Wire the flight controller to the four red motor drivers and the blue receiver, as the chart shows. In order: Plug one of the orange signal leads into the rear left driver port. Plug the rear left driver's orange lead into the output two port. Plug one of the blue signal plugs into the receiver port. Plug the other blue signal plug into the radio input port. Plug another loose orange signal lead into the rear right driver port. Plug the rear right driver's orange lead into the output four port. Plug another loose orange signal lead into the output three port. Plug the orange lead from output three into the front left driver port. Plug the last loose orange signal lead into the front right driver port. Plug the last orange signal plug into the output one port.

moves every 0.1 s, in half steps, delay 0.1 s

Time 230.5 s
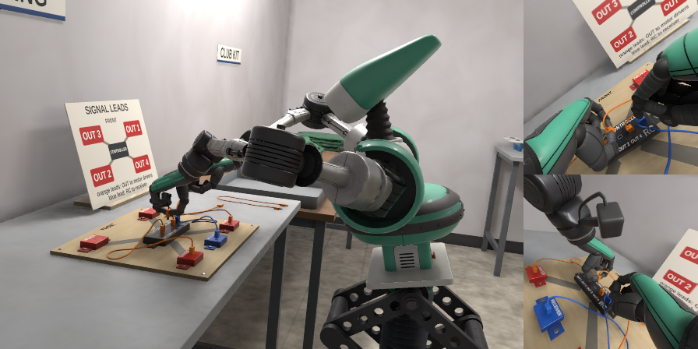C510 R470582584486591461406475475000t526580592i521594626m507544575r490540566l479539559e547525676 L452589566498600510596504471000t518462606i519444608m507455562r490457556l478458550e509533474

Ri500502500
Ri500503500
Ri500503500
hold
Ri500503499
Ri500503499
hold
L500500500
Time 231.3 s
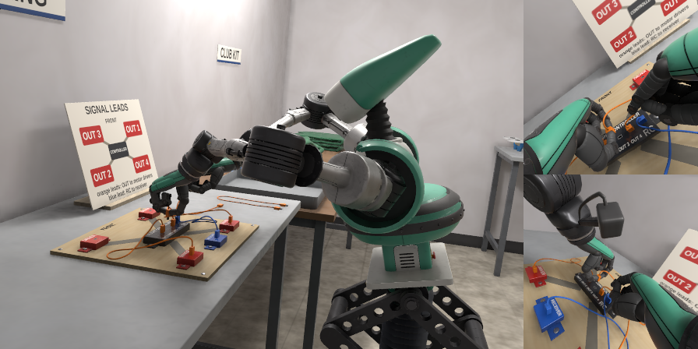C510 R470582584486591461406475475000t526581591i521604624m507544575r490540566l479539559e547525676 L452589566498600510596504471000t518462606i519444608m507455562r490457556l478458550e509533474

L500506500502498499500
L501514497506496498500
L501522497506496498500
L500524500506496498500
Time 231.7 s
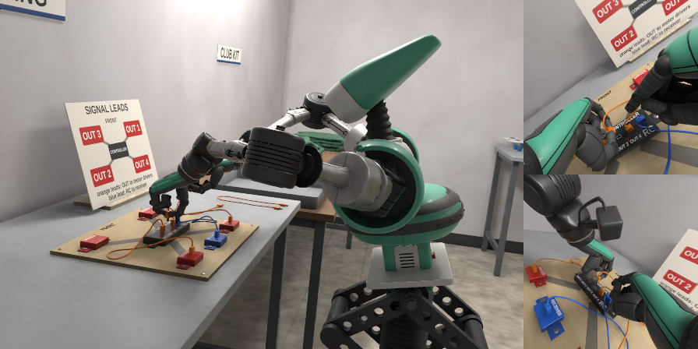C510 R470582584486591461406475475000t526582591i521607624m507544575r490540566l479539559e547525676 L452590566499599511596504472000t518462606i519444608m507455562r490457556l478458550e509534474

R501504491 L501520502
R502508482501498502500 L502516499
R503512469 L502512499
R502514463 L500508500t503477484i505522484
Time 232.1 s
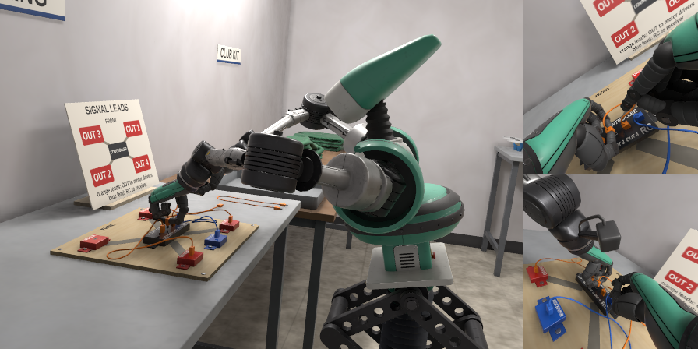C510 R470583582486591461407474475000t526582591i521607624m507544575r490540566l479539559e546525675 L452594566500599514596504474000t518462606i519444608m507455562r490457556l478458550e509536474

R499520464 L503508501
R496526474 L503508501
R495524481
R492520486
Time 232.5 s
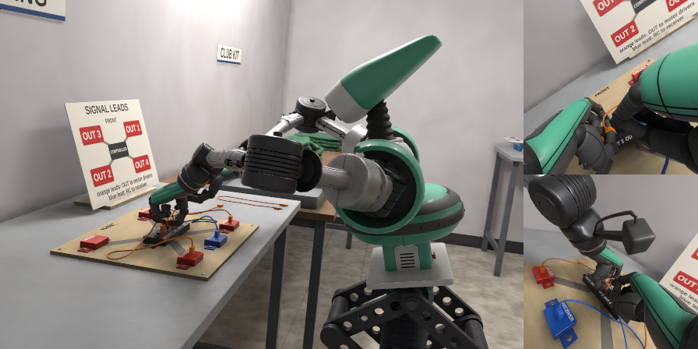C510 R470587575486591461407474475000t526582591i521607624m507544575r490540566l479539559e540529672 L452595566499599514596504474000t518462606i519443608m507455562r490457556l478458550e509536474

R487514490
R484508491
R486508493
R491510495
